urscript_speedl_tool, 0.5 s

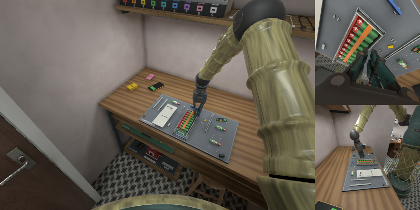R 257 705 663, -5 95 -32, 99 0 -16, 10. Base. Camera 796, 0 69 72, 100 0 0

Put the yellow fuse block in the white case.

speedl(in_tool([0.038, 0.106, -0.012, -0.40, -0.69, -0.69]), a=5)
rq_move(191)
set_base([0.000, 0.000, 0.000])
